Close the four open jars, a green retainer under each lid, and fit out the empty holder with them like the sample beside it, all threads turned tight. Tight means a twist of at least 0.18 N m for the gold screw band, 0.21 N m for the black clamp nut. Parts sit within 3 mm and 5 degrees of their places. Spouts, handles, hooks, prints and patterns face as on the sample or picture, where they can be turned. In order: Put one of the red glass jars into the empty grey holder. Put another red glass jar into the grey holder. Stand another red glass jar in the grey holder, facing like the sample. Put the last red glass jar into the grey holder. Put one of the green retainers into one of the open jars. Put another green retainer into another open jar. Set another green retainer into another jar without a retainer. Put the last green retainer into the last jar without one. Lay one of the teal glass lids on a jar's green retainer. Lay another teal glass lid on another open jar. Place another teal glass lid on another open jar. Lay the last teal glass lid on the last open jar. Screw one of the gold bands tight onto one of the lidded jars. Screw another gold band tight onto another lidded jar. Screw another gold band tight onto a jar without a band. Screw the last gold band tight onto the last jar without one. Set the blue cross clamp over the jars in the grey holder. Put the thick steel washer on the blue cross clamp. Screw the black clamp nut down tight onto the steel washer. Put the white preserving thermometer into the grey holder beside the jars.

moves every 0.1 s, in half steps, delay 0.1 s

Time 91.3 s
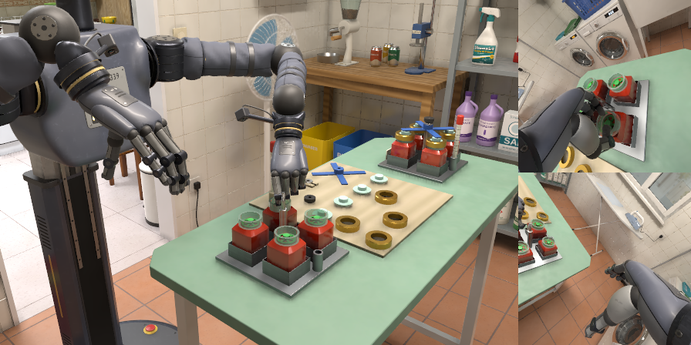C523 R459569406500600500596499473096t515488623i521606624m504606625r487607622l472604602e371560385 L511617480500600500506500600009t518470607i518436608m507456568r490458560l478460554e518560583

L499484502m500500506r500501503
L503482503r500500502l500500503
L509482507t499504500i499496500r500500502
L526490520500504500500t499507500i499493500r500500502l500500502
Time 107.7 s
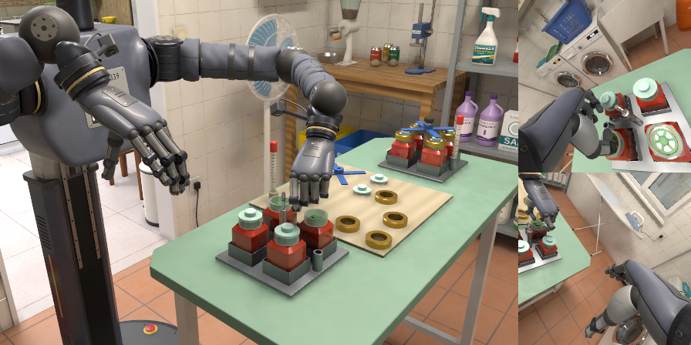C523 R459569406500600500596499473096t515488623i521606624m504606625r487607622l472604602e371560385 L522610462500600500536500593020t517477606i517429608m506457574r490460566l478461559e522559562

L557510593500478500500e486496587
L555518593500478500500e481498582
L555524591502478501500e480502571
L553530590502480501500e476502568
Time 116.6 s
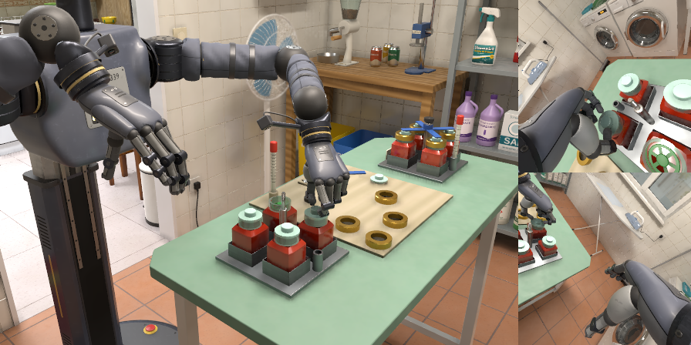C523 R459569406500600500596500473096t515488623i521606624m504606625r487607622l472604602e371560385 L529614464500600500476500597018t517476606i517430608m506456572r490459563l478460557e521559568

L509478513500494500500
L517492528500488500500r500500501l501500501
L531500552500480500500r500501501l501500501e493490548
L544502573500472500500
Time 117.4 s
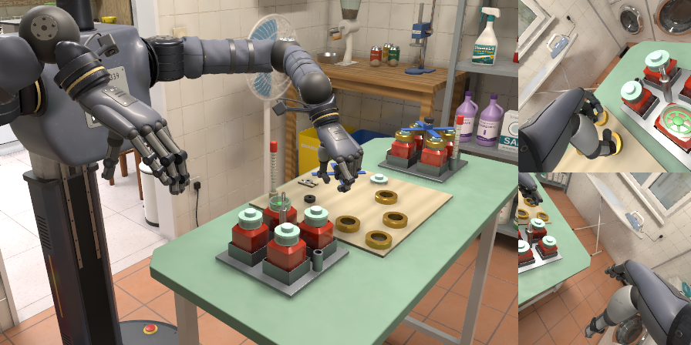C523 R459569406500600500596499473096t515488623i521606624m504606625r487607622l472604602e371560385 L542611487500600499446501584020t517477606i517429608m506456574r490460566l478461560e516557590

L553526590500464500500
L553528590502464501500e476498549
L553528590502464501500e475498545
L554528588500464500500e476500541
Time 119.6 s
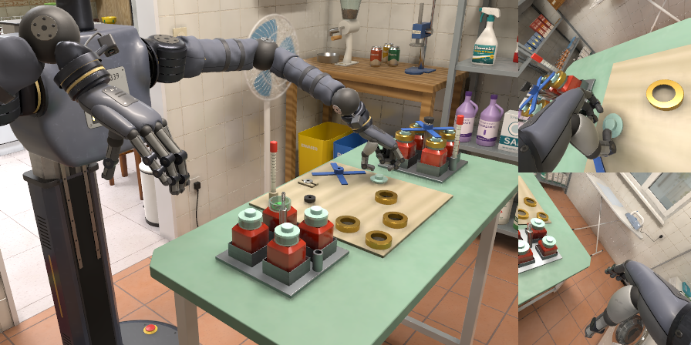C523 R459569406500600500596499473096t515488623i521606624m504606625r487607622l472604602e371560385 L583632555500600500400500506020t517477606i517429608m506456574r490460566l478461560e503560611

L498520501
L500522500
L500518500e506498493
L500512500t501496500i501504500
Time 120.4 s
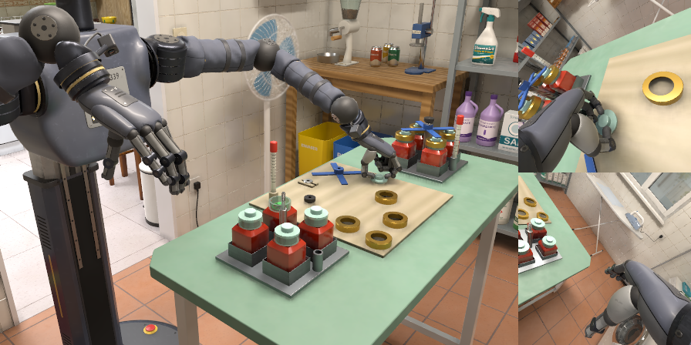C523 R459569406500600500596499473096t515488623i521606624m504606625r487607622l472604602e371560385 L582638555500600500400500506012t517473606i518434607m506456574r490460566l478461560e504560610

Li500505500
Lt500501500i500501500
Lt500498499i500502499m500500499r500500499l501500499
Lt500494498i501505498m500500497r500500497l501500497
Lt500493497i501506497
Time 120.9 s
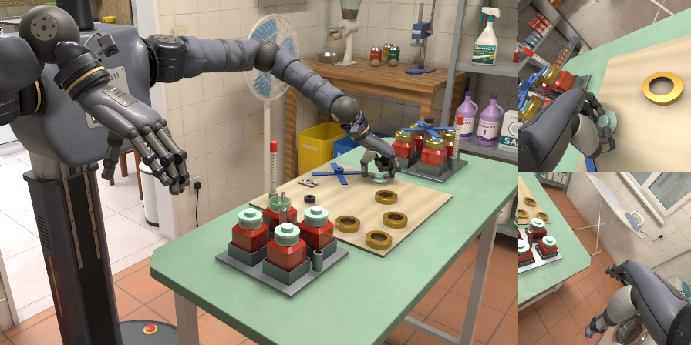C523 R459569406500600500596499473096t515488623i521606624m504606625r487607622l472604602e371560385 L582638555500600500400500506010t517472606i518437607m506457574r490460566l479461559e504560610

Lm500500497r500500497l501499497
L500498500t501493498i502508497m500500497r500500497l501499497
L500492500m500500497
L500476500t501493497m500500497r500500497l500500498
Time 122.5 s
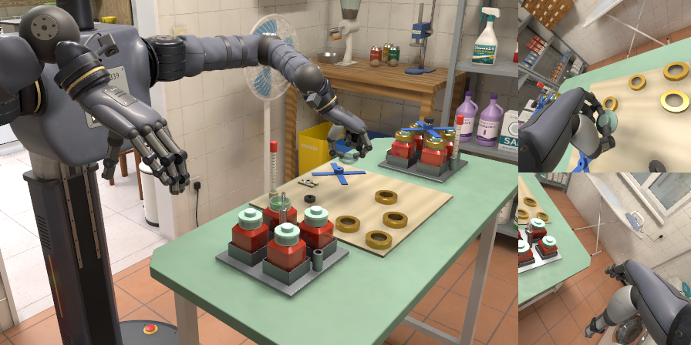C523 R459569406500600500596500473096t515488623i521606624m504606625r487607622l472604602e371560385 L550611521500600500402500517009t518471607i518437608m506455563r490457556l478459551e508556605

L425500420500508500500
L426502423500508500500
L426500423499508502500e534500431
L427498421499508502500
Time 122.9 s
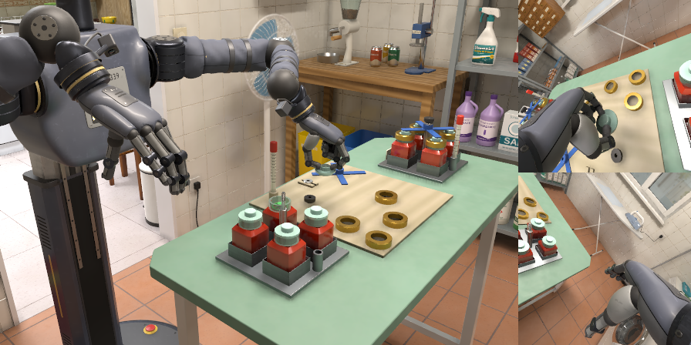C523 R459569406500600500596500473096t515488623i521606624m504606625r487607622l472604602e371560385 L536611506501600500403501522009t518471607i518437608m506455563r490457556l478459551e513558595

L427498421500508500500
L426500423500508500500
L428500425500508500500
L437502436499506502500e512504414
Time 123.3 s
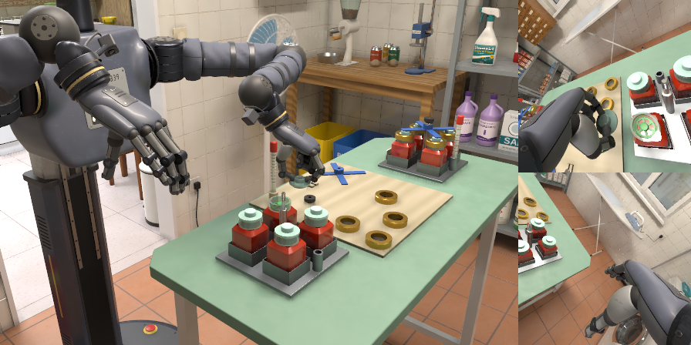C523 R459569406500600500596499473096t515488623i521606624m504606625r487607622l472604602e371560385 L520611489501600500404501528009t518471607i518437608m506455563r490457556l478458551e520559577

L454504451499504502500
L473506470500504500500
L487512488
L497512497
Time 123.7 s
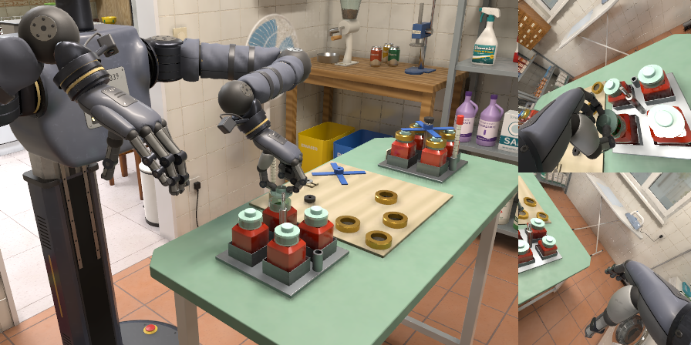C523 R459569406500600500596499473096t515488623i521606624m504606625r487607622l472604602e371560385 L511612480500600500405500531009t518471607i518437608m506455563r490457556l478459551e522560562

hold
hold
hold
L497502503
L498506506
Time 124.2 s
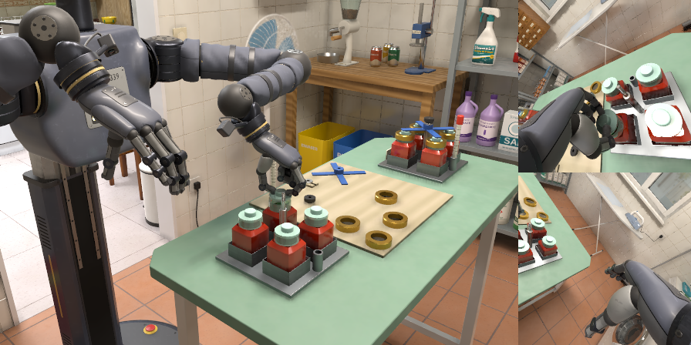C523 R459569406500600500596499473096t515488623i521606624m504606625r487607622l472604602e371560385 L511613480500600500405500531009t518471607i518437608m506455563r490457556l478458551e522561561

L499510504
L499510502
L500510500
L500508500
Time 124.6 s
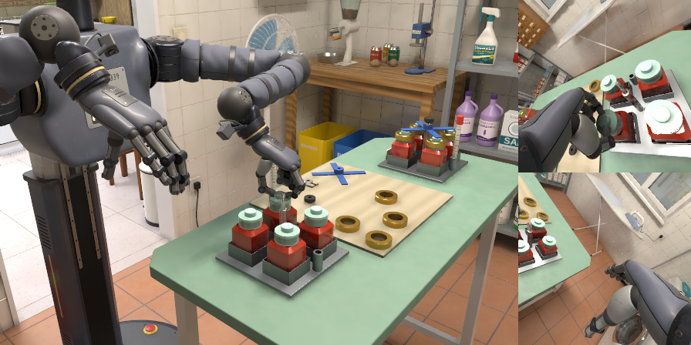C523 R459569406500600500596499473096t515488623i521606624m504606625r487607622l472604602e371560385 L511615481500600500405500532009t518471607i518437608m506455563r490457556l478459551e522562562

hold
L500502500t500495498i501507497
L500500500t500498499i500502499
Lt500501500i500499500
Lt500503500i500498500
Lt500504501i500497500
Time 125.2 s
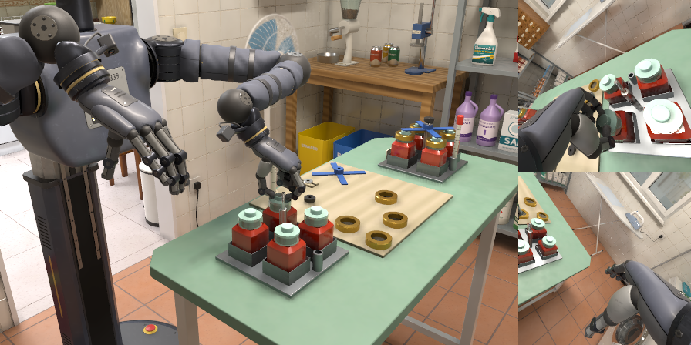C523 R459569406500600500596499473096t515488623i521606624m504606625r487607622l472604602e371560385 L511616480500600500405500531011t518471607i518436608m506455563r490457556l478459551e521562562

Lt499505501i499496500
Lt499503500i499494500m500501505r500502504l500501501
Lm500502507l501502505
L500498500t500501499i500498500m500501509r500502507l500501504
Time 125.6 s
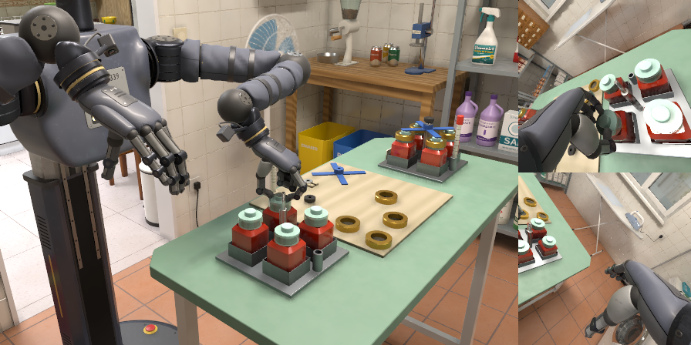C523 R459569406500600500596499473096t515488623i521606624m504606625r487607622l472604602e371560385 L511616480500600500405500531017t517476607i517431608m506456565r490458558l478459552e521562562

L500492500t500500499m500500506r500500504l500501503
L500484500m500499504r500500502l500500502
L499472502r500500502
L499460502l501500502
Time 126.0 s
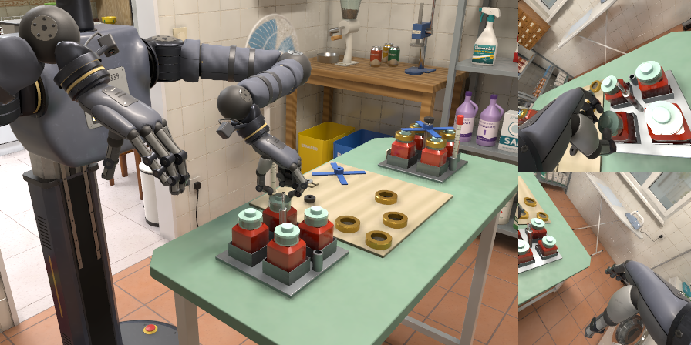C523 R459569406500600500596500473096t515488623i521606624m504606625r487607622l472604602e371560385 L511613480500600500405500531018t517476606i517430608m506457573r490459562l478460556e522562562

L500466500m500500501
L500478500r500500502l500500502e501484498
Le501486498
hold
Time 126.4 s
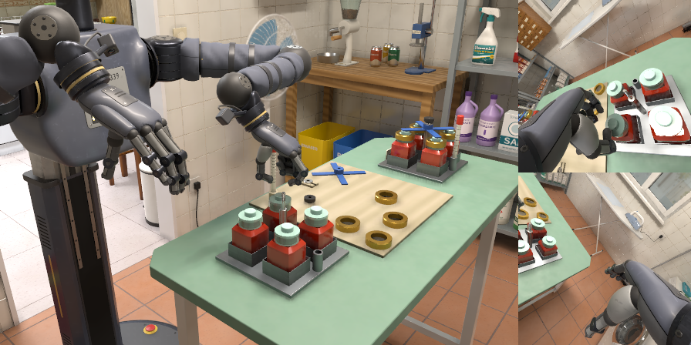C523 R459569406500600500596499473096t515488623i521606624m504606625r487607622l472604602e371560385 L511607481500600500405500531018t517476606i517430608m506456574r490459565l478460559e522557562

L500500500r500501501
hold
Ll501501501
Lt500502504i499497506
Lt501511513i498486514
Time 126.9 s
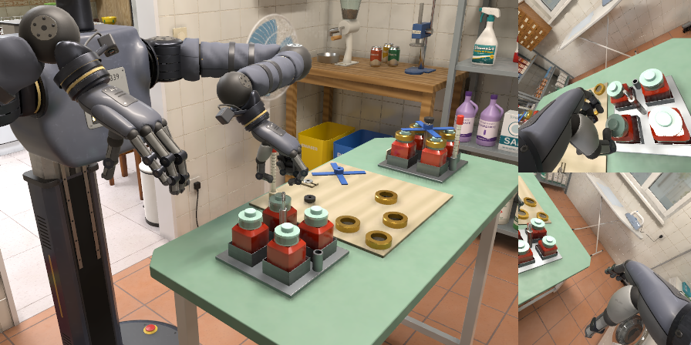C523 R459569406500600500596499473096t515488623i521606624m504606625r487607622l472604602e371560385 L511607481500600500405500531018t517476606i517429608m506456574r490460566l479461560e522557562

Lt500522518i498473516
Lt499531512i500471508
Lt498525504
Lt498514499i501492499
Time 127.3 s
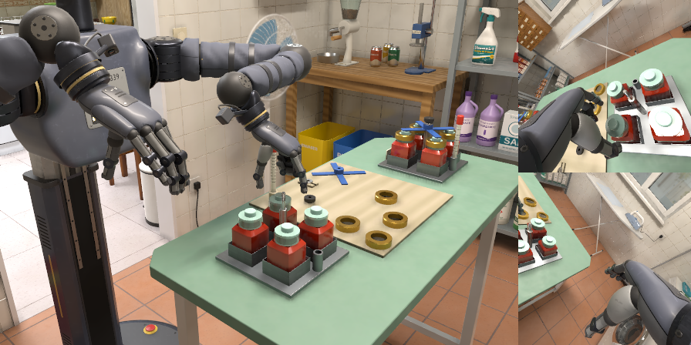C523 R459569406500600500596499473096t515488623i521606624m504606625r487607622l472604602e371560385 L511607481500600500405500531060t517503625i515399625m506456574r491460566l479461560e522557562

hold
hold
hold
L506496502t500496501i500504501
L515494504t500489501i500511501
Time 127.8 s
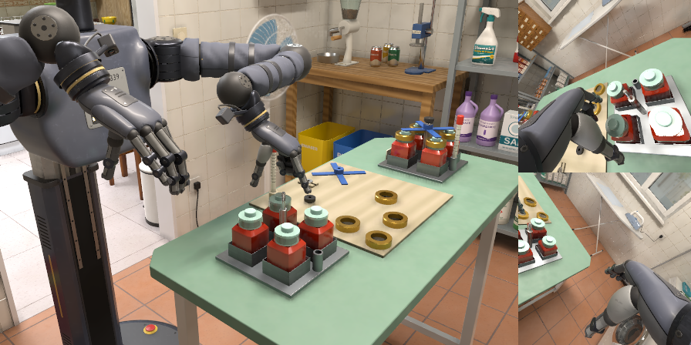C523 R459569406500600500596499473096t515488623i521606624m504606625r487607622l472604602e371560385 L511607481500600500405500531071t515512623i516394624m506456574r491460566l479461560e522557562

L538494511500498500500t500486501i500512501
L562496516t499488500i499513500
L581506521500498500500t499496500i499507500
L593520524500496500500t500498500i500502500
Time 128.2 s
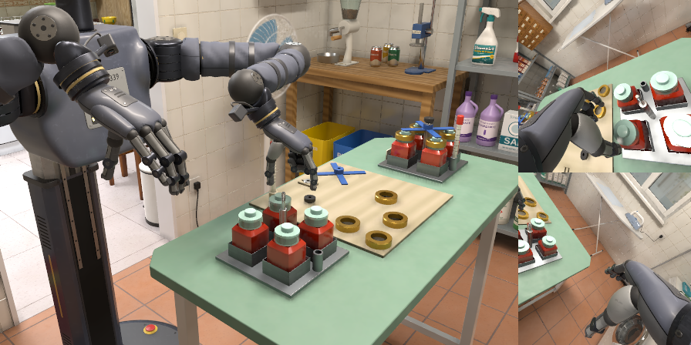C523 R459569406500600500596499473096t515488623i521606624m504606625r487607622l472604602e371560385 L519606482500600500405500531050t515498625i515408625m506456574r491460566l479461560e522557567

L592536526t500493500i500506500m500500499r500500499l500500499
L588550525t500497500i500502500m499500500l500499500
L581562521499498498500t500497500i500506500m500500499e493518523
L570568518499496498500t500501500i500499500m500500501e495520509
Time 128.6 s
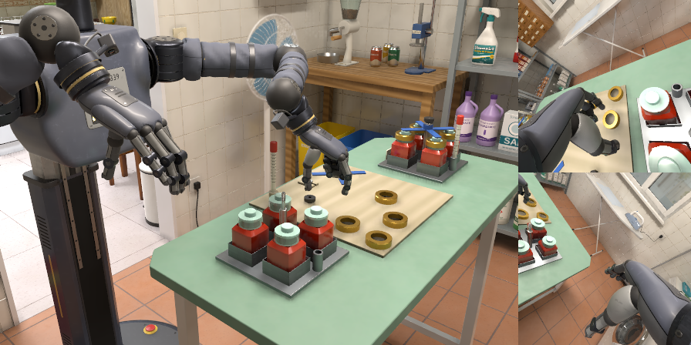C523 R459569406500600500596499473096t515488623i521606624m504606625r487607622l472604602e371560385 L539613488500600500404499529042t515493624i515415625m506456574r491460566l479461559e520560576

L548564514e497520503
L527554508r500500501
L512534501l500501500
L502518501
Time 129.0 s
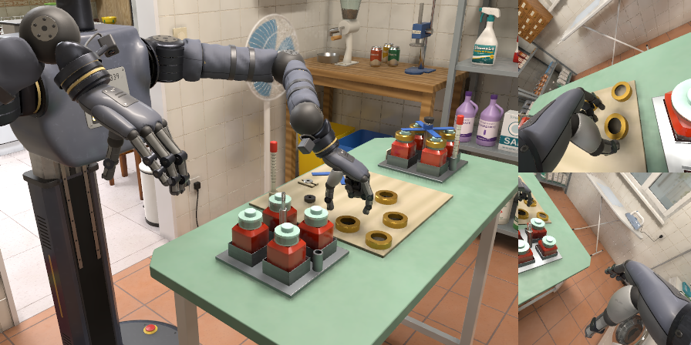C523 R459569406500600500596500473096t515488623i521606624m504606625r487607622l472604602e371560385 L550628491500600500404500527043t515493625i515414625m506456575r491460566l479460560e519565577

hold
hold
hold
L498508501
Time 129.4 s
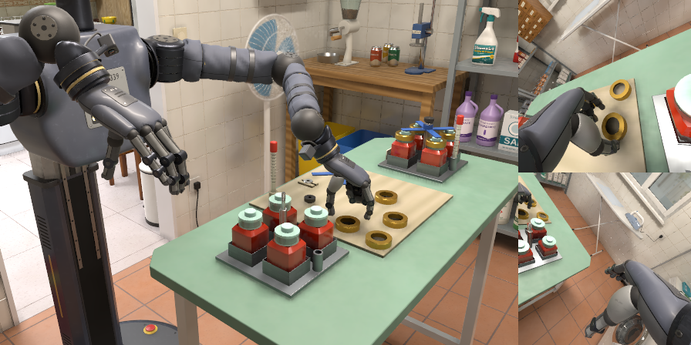C523 R459569406500600500596499473096t515488623i521606624m504606625r487607622l472604602e371560385 L550629491501600500404501527043t515493625i515414625m506456575r491460566l479461560e519565577

L497514503
L498520501
L500520500
L500518500
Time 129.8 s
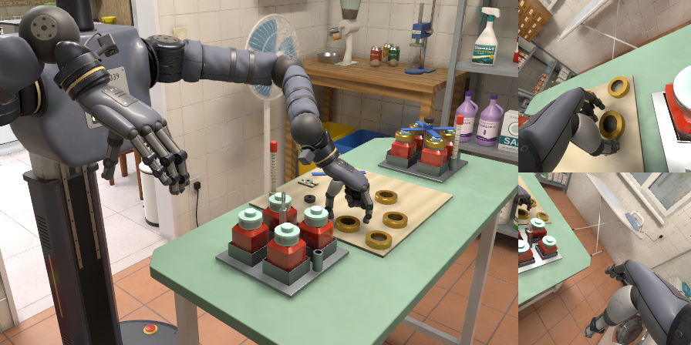C523 R459569406500600500596499473096t515488623i521606624m504606625r487607622l472604602e371560385 L550633491500600500404500527043t515493625i515414625m506456575r491460566l479461560e519567577

L500512500t500497500i500505500
L500508500t500496500i500506500
L500504500i500506500
Lt500497500i500505500
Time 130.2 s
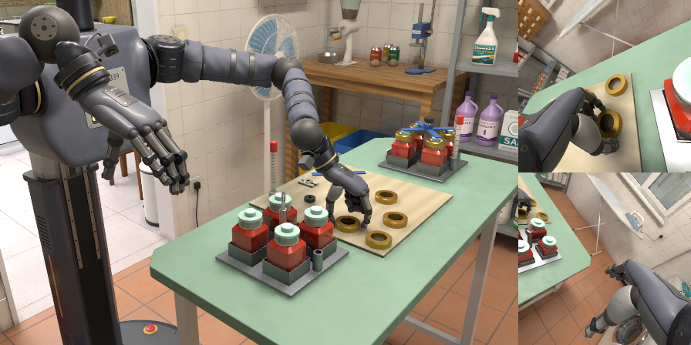C523 R459569406500600500596499473096t515488623i521606624m504606625r487607622l472604602e371560385 L550635491501600500404501527038t515491625i515419625m506456575r491460566l479461560e519568577

Lt500497500i500505500
Lt500496500i500501500
Lt501494500i501506500m500500499r499499499l500500499
Lt501486498i502515498m500500497r500500497l501500497
Lt501479497i502522496
Lm500500497r500500497l501499497
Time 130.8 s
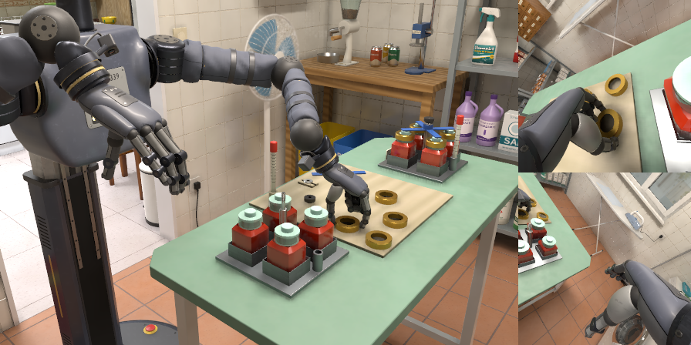C523 R459569406500600500596499473096t515488623i521606624m504606625r487607622l472604602e371560385 L550635491501600500404501527033t515488624i515422625m506456573r490460565l479461558e519568577

L499496502t501477496i502523495m500500497r500500497l501500497
L498486501m500500497r500500497
L496466501m500500497r500500497l500500498
L492448500
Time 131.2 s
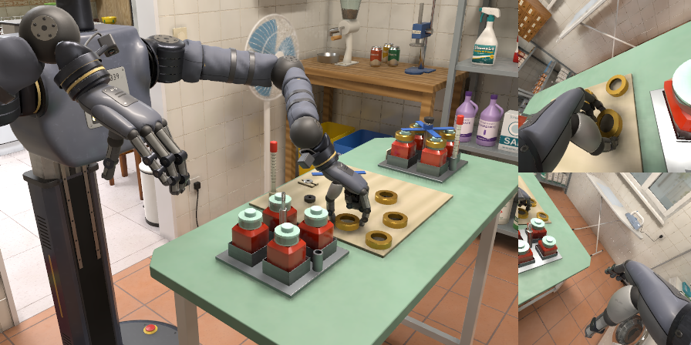C523 R459569406500600500596500473096t515488623i521606624m504606625r487607622l472604602e371560385 L550633491501600500404501527032t515487624i515423625m506456569r491460561l480461555e519567577

L471430500m500500497r500500497l500499498e502468507
L450422500499498502500e502464507
L432422497m500500497r499499498l500499498
L423428495502498501500
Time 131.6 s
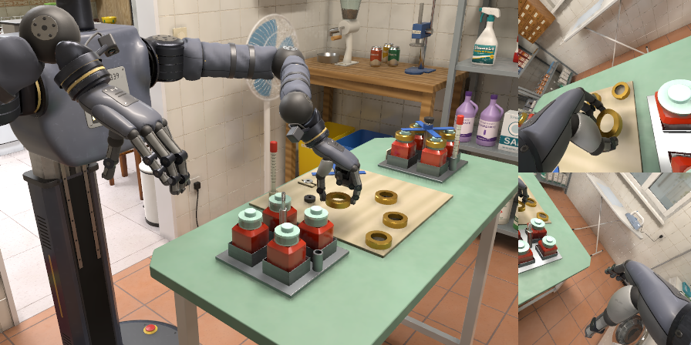C523 R459569406500600500596500473096t515488623i521606624m504606625r487607622l472604602e371560385 L540616491500600499404500526032t515487624i515423625m506456566r490460558l479460552e519560579

L418432487502498501500m500499497l500499499
L416434480r500499499l500499499
L415444470502498501500e512476443
L414456459e512478422
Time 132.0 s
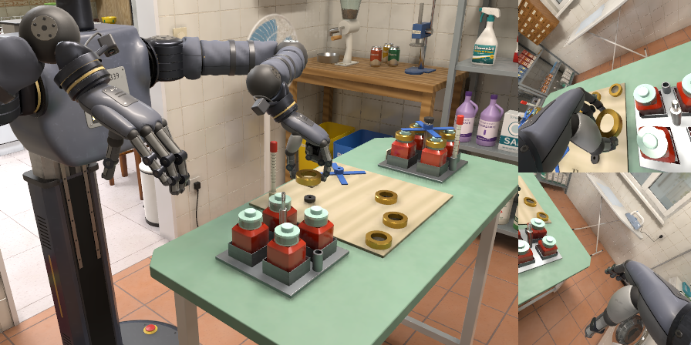C523 R459569406500600500596500473096t515488623i521606624m504606625r487607622l472604602e371560385 L524603488500600500403501525033t515487624i515423625m506455563r490459557l478459551e520557575

L415474447500498500500r500498499e508486405
Re500500500 L418490439499496502500e502478397
L422498430e492452390
L432500425500498500500e482436389
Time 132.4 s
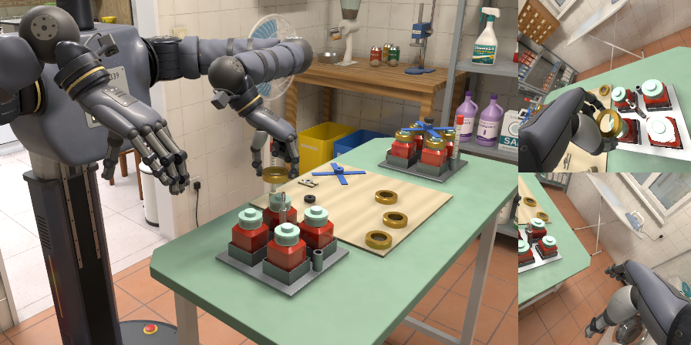C523 R459569406500600500596500473096t515488623i521606624m504606625r487607622l472604602e371560385 L506598476500600500403500523033t515487624i515423625m506455563r490457556l478459551e522552556

L447504431500498500500e477452404
L461512445e479478427
L480530469e487508457
L493540488
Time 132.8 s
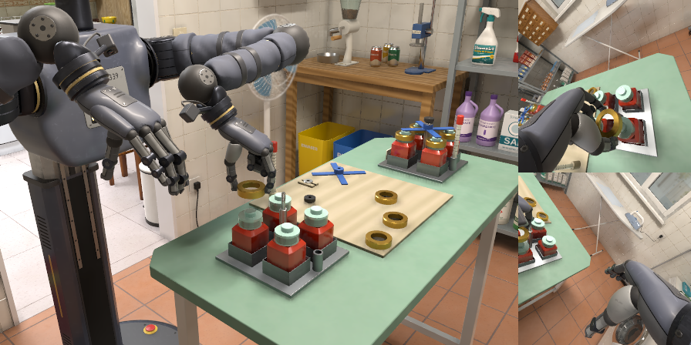C523 R459569406500600500596499473096t515488623i521606624m504606625r487607622l472604602e371560385 L495601463500600500402500522033t515487624i515423625m506455563r490457556l478459551e518542535

L501536498
L500522500
L500510500
hold
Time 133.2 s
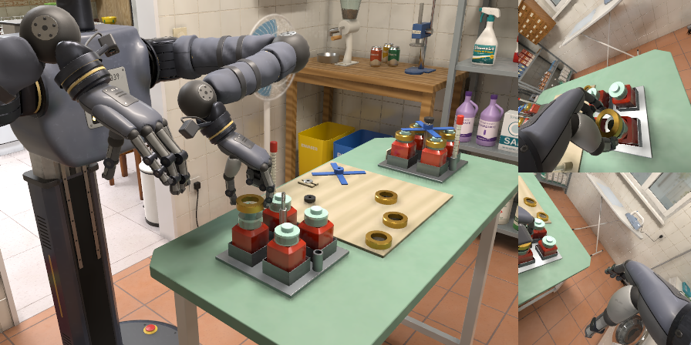C523 R459569406500600500596500473096t515488623i521606624m504606625r487607622l472604602e371560385 L495607462500600500402500522033t515487624i515423625m506455563r490457556l478459551e517546532

hold
hold
hold
hold
L499504502
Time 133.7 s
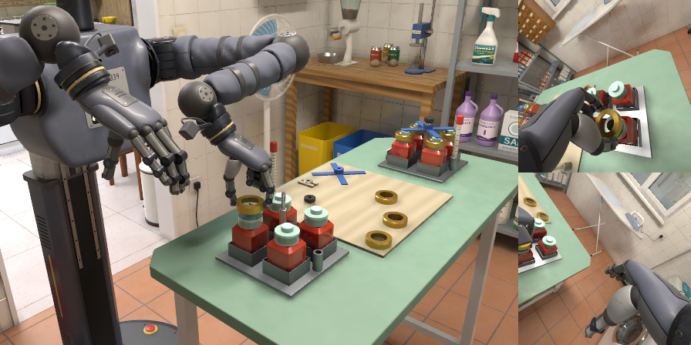C523 R459569406500600500596499473096t515488623i521606624m504606625r487607622l472604602e371560385 L495607462500600500402500522033t515487624i515423625m506455563r490457556l478459551e517547532

L499510504
L499516502
L500518500
L500516500
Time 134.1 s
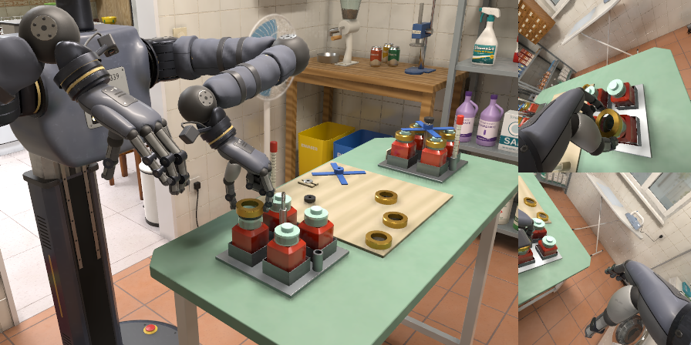C523 R459569406500600500596499473096t515488623i521606624m504606625r487607622l472604602e371560385 L495610462500600500402500522033t515487624i515423625m506455563r490457556l478459551e517548532

L500514500
L500512500
L499508502
L499504502
